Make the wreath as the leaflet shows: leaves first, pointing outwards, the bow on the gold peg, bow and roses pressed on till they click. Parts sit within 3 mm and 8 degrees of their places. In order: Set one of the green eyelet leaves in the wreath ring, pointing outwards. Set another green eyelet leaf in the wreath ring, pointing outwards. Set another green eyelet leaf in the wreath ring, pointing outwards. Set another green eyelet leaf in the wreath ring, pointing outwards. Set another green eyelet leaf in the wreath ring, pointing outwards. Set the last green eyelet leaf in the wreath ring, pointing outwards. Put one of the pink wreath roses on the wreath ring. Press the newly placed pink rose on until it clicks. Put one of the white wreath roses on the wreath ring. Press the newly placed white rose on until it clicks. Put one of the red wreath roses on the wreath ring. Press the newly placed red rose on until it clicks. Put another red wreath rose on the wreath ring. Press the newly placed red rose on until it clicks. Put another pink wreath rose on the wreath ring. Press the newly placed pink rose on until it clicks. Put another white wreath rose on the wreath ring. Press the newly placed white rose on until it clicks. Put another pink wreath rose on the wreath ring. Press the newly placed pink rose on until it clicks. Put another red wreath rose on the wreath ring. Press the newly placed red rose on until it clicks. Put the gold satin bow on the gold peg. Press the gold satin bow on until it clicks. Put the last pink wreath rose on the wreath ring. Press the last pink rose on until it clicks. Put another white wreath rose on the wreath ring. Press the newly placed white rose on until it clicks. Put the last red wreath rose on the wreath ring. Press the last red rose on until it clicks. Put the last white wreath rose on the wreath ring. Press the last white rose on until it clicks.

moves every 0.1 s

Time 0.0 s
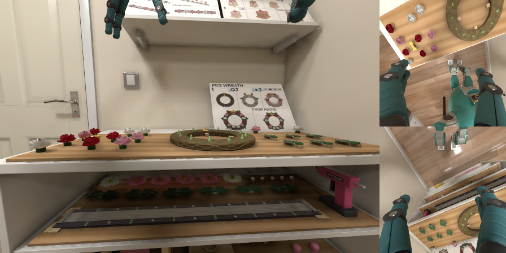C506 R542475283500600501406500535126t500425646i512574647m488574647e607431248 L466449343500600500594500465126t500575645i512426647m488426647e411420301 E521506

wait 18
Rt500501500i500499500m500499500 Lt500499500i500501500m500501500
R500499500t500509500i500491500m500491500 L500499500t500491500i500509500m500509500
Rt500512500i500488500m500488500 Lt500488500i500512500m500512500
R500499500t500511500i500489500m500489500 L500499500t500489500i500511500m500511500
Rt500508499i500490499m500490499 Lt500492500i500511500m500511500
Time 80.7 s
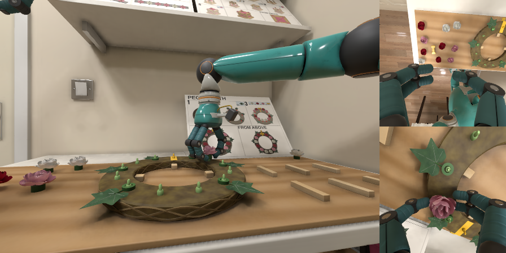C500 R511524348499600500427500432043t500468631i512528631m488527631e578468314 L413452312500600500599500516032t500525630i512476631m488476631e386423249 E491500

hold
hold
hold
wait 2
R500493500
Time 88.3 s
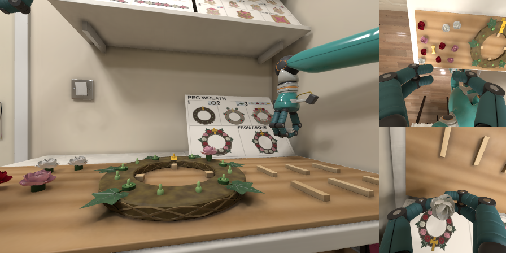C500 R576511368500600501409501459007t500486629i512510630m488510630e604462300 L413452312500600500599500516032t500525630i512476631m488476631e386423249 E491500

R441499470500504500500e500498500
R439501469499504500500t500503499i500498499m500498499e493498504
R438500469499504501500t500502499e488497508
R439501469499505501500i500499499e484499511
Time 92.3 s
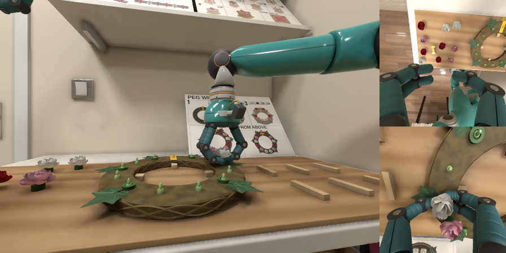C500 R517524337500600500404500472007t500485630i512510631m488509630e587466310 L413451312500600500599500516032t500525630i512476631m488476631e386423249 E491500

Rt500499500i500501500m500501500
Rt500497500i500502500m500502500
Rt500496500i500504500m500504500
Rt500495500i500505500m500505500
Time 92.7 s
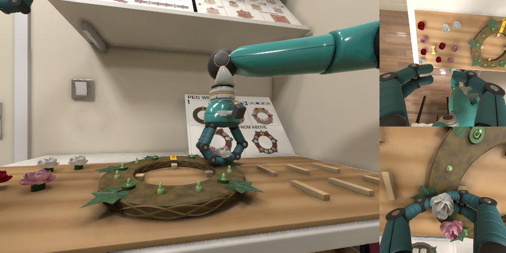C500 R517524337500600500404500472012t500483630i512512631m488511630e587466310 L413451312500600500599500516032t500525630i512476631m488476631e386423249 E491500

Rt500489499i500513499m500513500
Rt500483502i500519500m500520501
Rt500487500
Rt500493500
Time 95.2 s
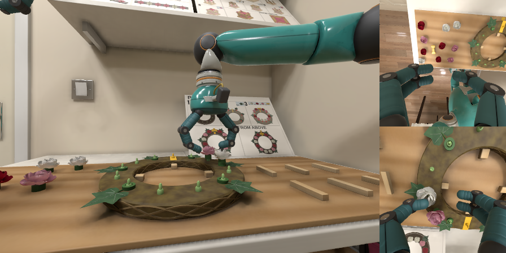C500 R510516335501600501404501473048t500467626i512532631m488532631e580462313 L413451312500600500599500516032t500525630i512476631m488476631e386423249 E491500

Rt500499507
R499509500t500498508 L500501501t500504500i500495500m500495500
R499501500 L500507502500503500500t500508501i500492501m500492501
R499490499t500497508 L499516502500506500500
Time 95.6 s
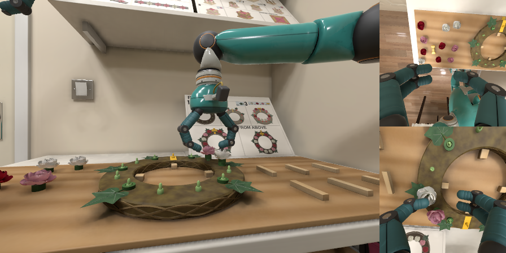C500 R509515335501600501404502473048t500467630i512532631m488532631e580461313 L413453312500600500599500515039t500529630i512472631m488472631e385423249 E491500

R500468499499502502500e499483497 L498530502500511500500t500505500
R501447497500505501500t500499501e499472494 L499542502500516500500i500498500m500498500
R504447488500516501500t500501497e502472492 L499550501500519500500
R506459480499528500500t500502496 L499554501500521499500
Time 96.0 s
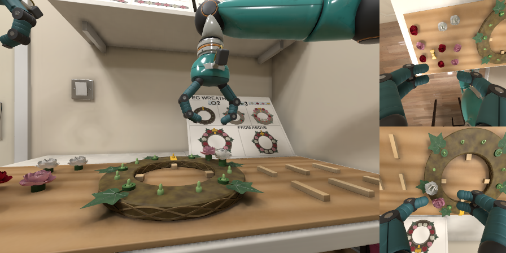C500 R510497332500600501401500484050t500465634i512532631m488532631e581452310 L412470313500600500600500493048t500533630i512468631m488468631e380430248 E491500

R508469476499535500500t500501496 L499555502500521499500
R508473474500538500500 L499553502500521500500e491515501
R509477473500540499500t500500499 L499554502500521500500e493513501
R509477473499540499500 L498554502500520500500e493514502
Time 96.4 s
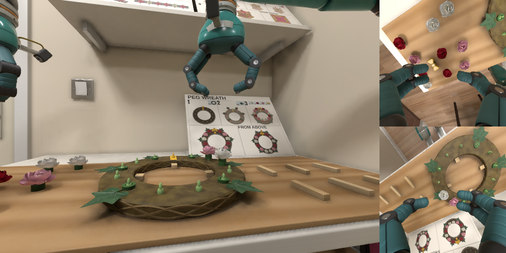C500 R514484321500600501408500539049t500467630i512532631m488532631e585443305 L412494314500600500592500461049t500534630i512468631m488468631e376437248 E491500

R509478473499540500500 L498552502500519500500e494515504
R508477473500540500500 L499547502500518500500e496514506
R509478473499540499500 L500535501500514500500e496511503
R509477473499540500500 L499521500501508499500e498507502
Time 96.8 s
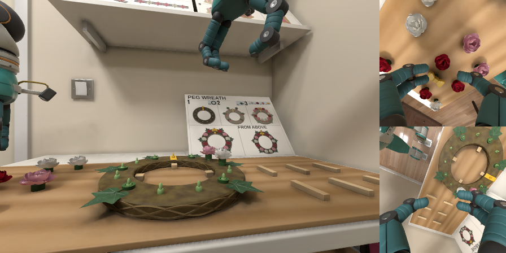C500 R517474309500600500447500585049t500467630i512532631m488532631e589435299 L411514314500600499579500438049t500534630i512468631m488468631e374443251 E491500

R508477473500540500500 L499509500501503500500
R508477473500540499500 L500502500500501500500
R509477473499540500500
R509478474499540500500e508482480 L500500500
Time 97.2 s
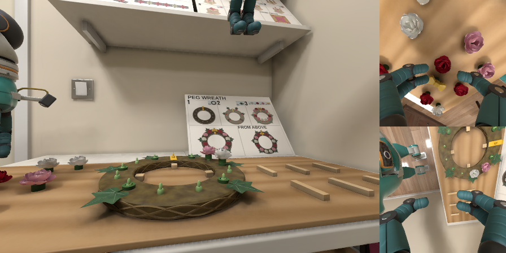C500 R521464297500600500504500600049t500467630i512532631m488532631e593428292 L411516315500600500577500436049t500534630i512468631m488468631e374444251 E491500

R508478474499539499500e507482480
R507479475500536500500e505487485
R506485482500527500500e503495493
R504491489500517500500e501498497
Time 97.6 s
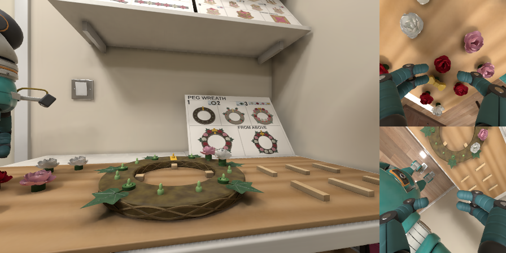C500 R524456287500600500553500585049t500467630i512532631m488532631e595422285 L411516314500600500577500436049t500534630i512468631m488468631e374444251 E491500

R502496495499508500500
R500498499
hold
hold
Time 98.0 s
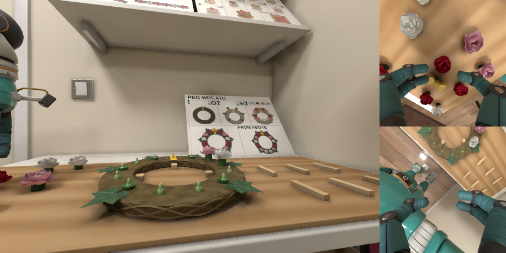C500 R525454286500600500559501581049t500467630i512532631m488532631e595422285 L411516314500600500577500436049t500534630i512468631m488468631e374444251 E491500

L500508500
L501516500
L501522499
L500523499
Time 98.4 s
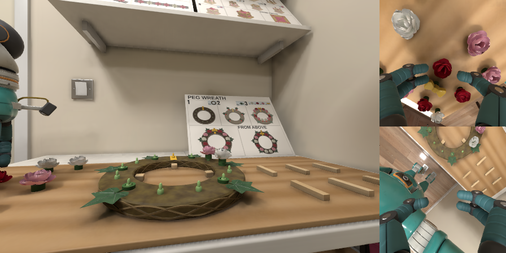C500 R525454286500600500559501581049t500467630i512532631m488532631e595422285 L411522314500600500577500436049t500534630i512468631m488468631e374446252 E491500

L500522500
L500517500
L500510500
hold
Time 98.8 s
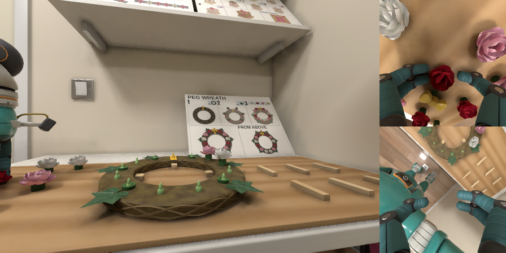C500 R525454286500600500559501581049t500467630i512532631m488532631e595422285 L411529314500600500577500436048t500534630i512468631m488468631e373448254 E491500

hold
hold
L500500500t500496500i500504500m500504500
Lt500488500i500511500m500511500
Li500512500m500512500
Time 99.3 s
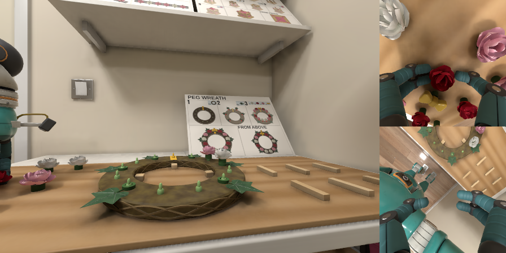C500 R525454286500600500559501581049t500467630i512532631m488532631e595422285 L411529314500600500577500436041t500530630i512472631m488472631e373448254 E491500

Lt500488500i500512500m500512500
Lt500491500i500512500m500512500
Li500505500m500505500
Lt500494499i500506499m500506499
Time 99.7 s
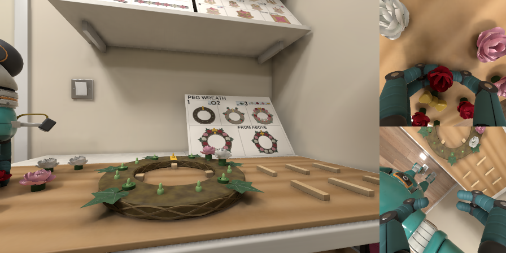C500 R525454286500600500559501581049t500467630i512532631m488532631e595422285 L411529314500600500577500436014t500517630i512485631m488485631e373448254 E491500

Lt500504499i500502499m500502499
Lt500502498i500505498m500505498
Lt500500498i500505498m500505498
Lt500496498i500506498m500506498
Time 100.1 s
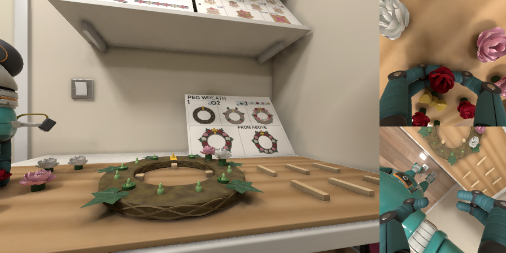C500 R525454286500600500559501581049t500467630i512532631m488532631e595422285 L411529314500600500577500436011t500517628i512490629m488490629e373448254 E491500

L500498500
L500490500t500496498i500504499m500504499
L501479501t500496499e501492496
L505465502500497500500e504486497
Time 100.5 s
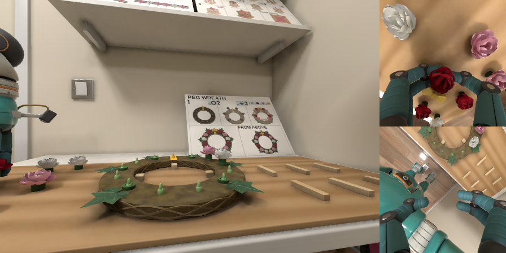C500 R525454286500600500559501581049t500467630i512532631m488532631e595422285 L412523315500600500577500437008t500516628i512491630m488492629e374446253 E491500

L512456505500492500500t500496499i500504499e508483501
L526467512500484500500t500495498i500505499m500504499
L539485518500477500500
L546496521500473500500t500496499
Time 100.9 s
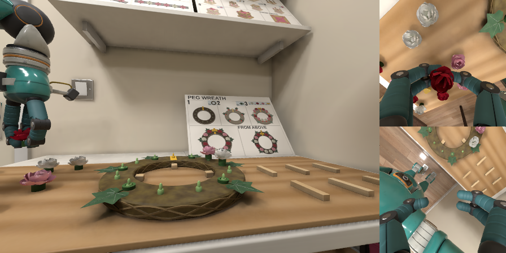C500 R525454286500600500559501581049t500467630i512532631m488532631e595422285 L424511320500600500591500460006t500516629i512492630m488492630e380440258 E491500

L548500522500471500500t500497499i500504498m500503499e534490535
L548501521500470500500t500498500i500503499m500502500e537490533
L547500521500470500500i500502499m500501500e538493531
L547500521500471500500t500499500e540495529
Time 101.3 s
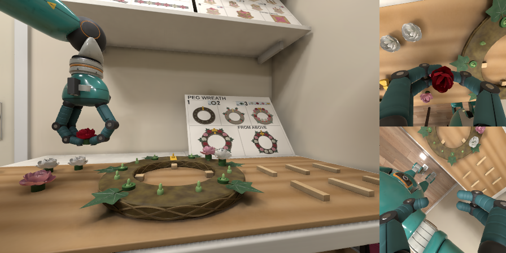C500 R525454286500600500559500581049t500467630i512532631m488532631e595422285 L445511330500600500600500503007t500516629i512492631m488492630e395437273 E491500

L548500522500471500500i500501499e542497526
L547500522500470500500e544499524
L547500521501470500500m500501500e545500521
L547500521501471500500t500499500m500500499e547502519
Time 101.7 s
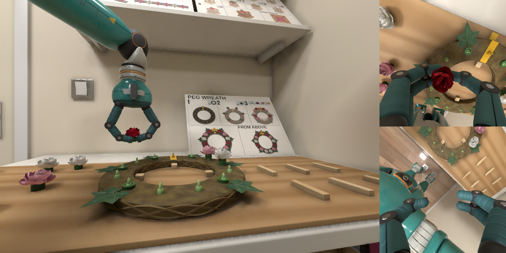C500 R525454286500600500559500581049t500467630i512532631m488532631e595422285 L467511339500600500589500546007t500516630i512492630m488492631e415436284 E491500

L547501521500471500500i500501500m500500499
L547500522500471500500
L547501521501471500500m500501500
L545500520501472500500
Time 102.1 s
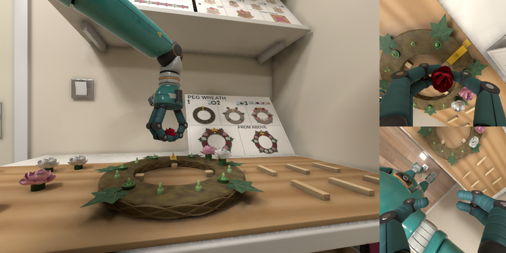C500 R525454286500600500559500581049t500467630i512532631m488532631e595422285 L487511348500600500560501580008t500517630i512491631m488492630e438440291 E491500

L541500518501475500500
L531500514501480500500t500500499
L521500511500486500500
L514500508500491499500
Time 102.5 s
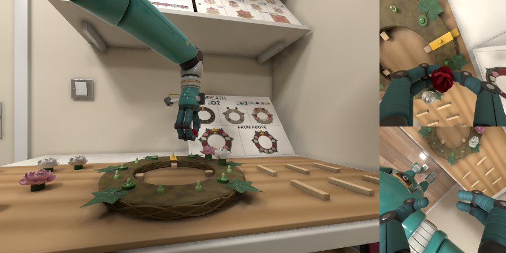C500 R525454286500600500559501581049t500467630i512532631m488532631e595422285 L500511354500600499537501593008t500517629i512492631m488492631e456449293 E491500

L509500505501495499500
L505500503501497500500
L503500501500498500500
L501500501500499500500
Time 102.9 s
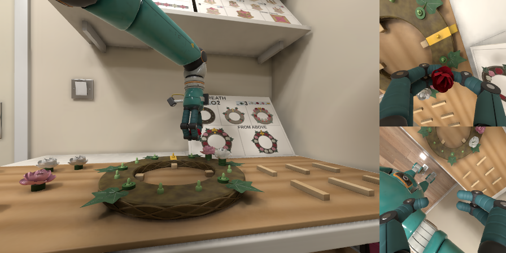C500 R525454286500600500559501581049t500467630i512532631m488532631e595422285 L502511355500600500532500595008t500517629i512492631m488492631e461452292 E491500

hold
hold
hold
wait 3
L498506500
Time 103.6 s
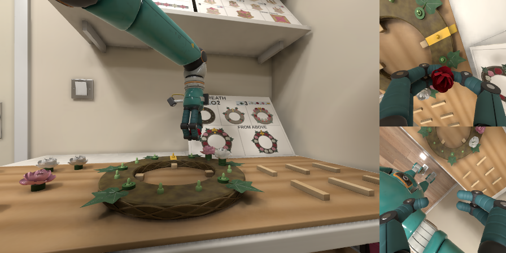C500 R525454286500600500559501581049t500467630i512532631m488532631e595422285 L502511355500600500532500595008t500517629i512492631m488492631e461452292 E491500

L497512500
L496517500
L496517500
L497515499
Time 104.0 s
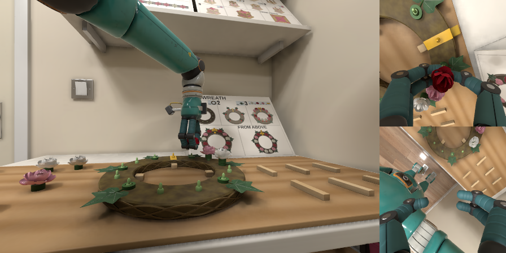C500 R525454286500600500559501581049t500467630i512532631m488532631e595422285 L500518355500600500532500595008t500517629i512492631m488492631e458453293 E491500

L498512500
L499509500
L500506500
L500505500
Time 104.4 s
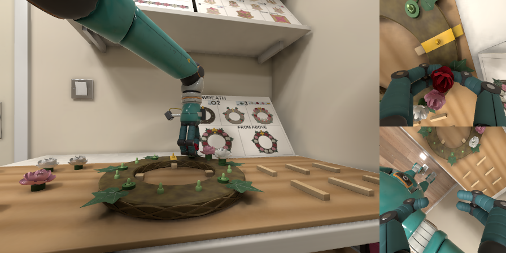C500 R525454286500600500559501581049t500467630i512532631m488532631e595422285 L500522355500600500532500595008t500517629i512492631m488492631e457455294 E491500

L500505500
hold
hold
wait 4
Lt500499500
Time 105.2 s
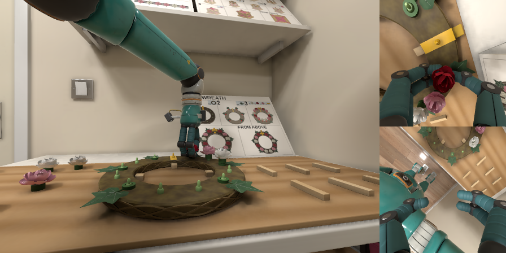C500 R525454286500600500559501581049t500467630i512532631m488532631e595422285 L500523355500600500532500595008t500517629i512492631m488492630e457455294 E491500

Lt500502500i500498500m500498500
Lt500503500i500497500m500497500
Lt500505500i500495500m500495500
Lt500507500i500489500m500489500
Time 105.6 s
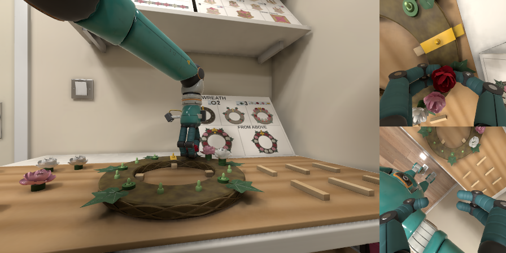C500 R525454286500600500559501581049t500467630i512532631m488532631e595422285 L500523355500600500532500595016t500521630i512488631m488489630e457455294 E491500

Lt500513500i500482500m500481500
Lt500513503i500481501m500480501
Lt500508502
Li500493500
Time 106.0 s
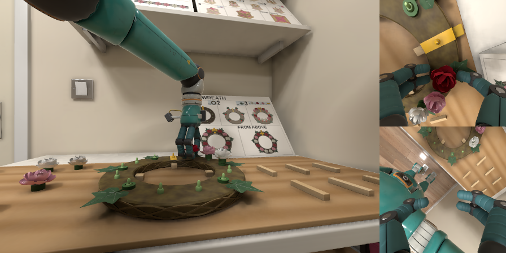C500 R525454286500600500559501581049t500467630i512532631m488532631e595422285 L500523355500600500532500595047t500534632i512470631m488469631e457455294 E491500

hold
Lt500500499
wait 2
L500494500
L500486500
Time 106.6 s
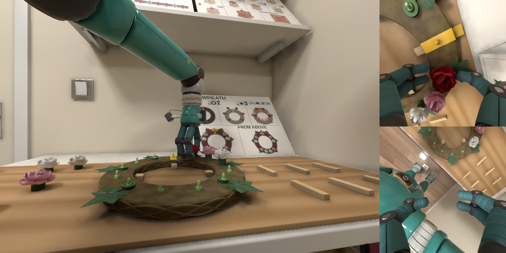C500 R525454286500600500559501581049t500467630i512532631m488532631e595422285 L500522355500600500532500595049t500534631i512468631m488468631e457455294 E491500

L500477500
L500474499
L497481492
L494490484e482474495
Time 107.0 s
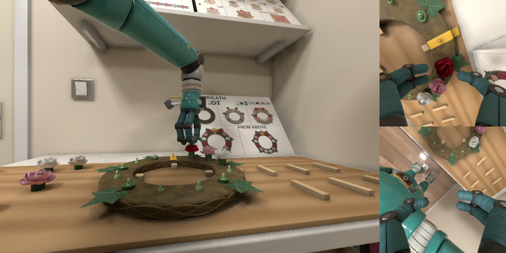C500 R525454286500600500559501581049t500467630i512532631m488532631e595422285 L499513353500600500532500595049t500534631i512468631m488468631e456449293 E491500

L493496482
L494499485
L497504492
L499508498
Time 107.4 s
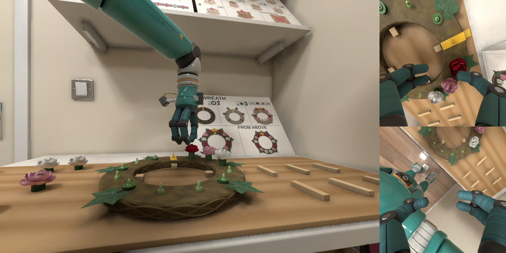C500 R525454286500600500559501581049t500467630i512532631m488532631e595422285 L497512347500600500532500595049t500534631i512468631m488468631e449442291 E491500

L500510500
L500511500
L500513500
L500514499
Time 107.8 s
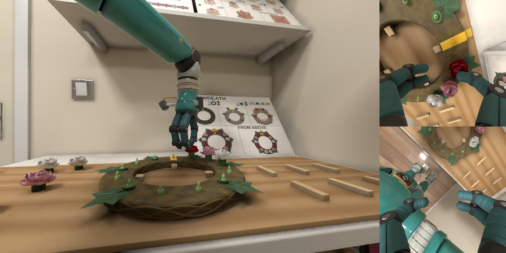C500 R525454286500600500559500581049t500467630i512532631m488532631e595422285 L497515348501600502532498595047t500532628i512468631m488468631e449443292 E491500

L499513499
hold
L499512498t500503505
hold
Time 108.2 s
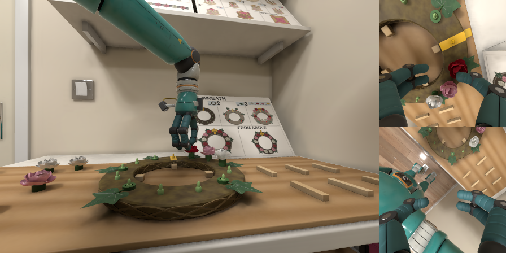C500 R525455286500600500559501581049t500467630i512532631m488532631e595422285 L497515348501600503532497595047t500532627i512468631m488468631e448443292 E491500

L499510498t500504506
L499503498t500504506
L497495498t500505506
L488489498t500504505
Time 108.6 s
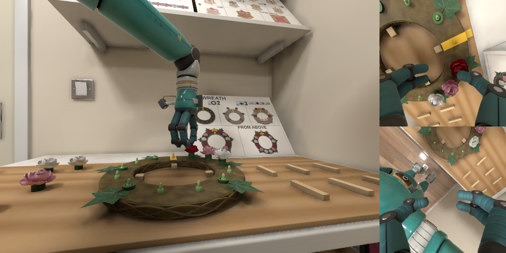C500 R525454286500600500559501581049t500467630i512532631m488532631e595422285 L496513347500600501532499595050t500535632i512468631m488468631e448442291 E491500

R500500500 L474486498499501501500
L457490495499502500500t500499498
L443496494499502500500t500497497
L436500493499502500500t500497497e450488488
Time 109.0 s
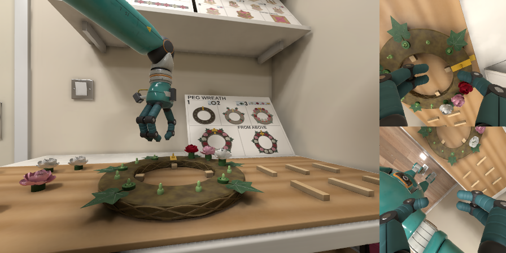C500 R525454286499600500559501581049t500467630i512532631m488532631e595422285 L476510345500600500535500594049t500534632i512468631m488468631e433437289 E491500

L435500493500502500500
L435500492500503500500t500500499
L435500493
L434501493499502501500
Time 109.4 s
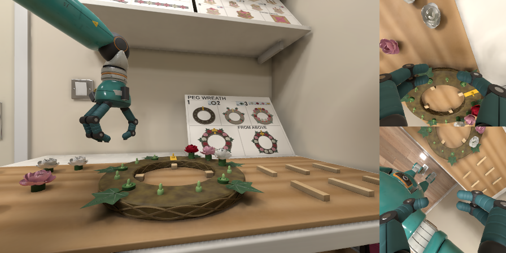C500 R525455286499600500559501581049t500467630i512532631m488532631e595422285 L447510342500600501538499593049t500533630i512468631m488468631e411434281 E491500

L434501493499503501500e462501479
L435500493500503500500e465502478
L435499493500502500500e466505477
L435501492500502501500e469508479
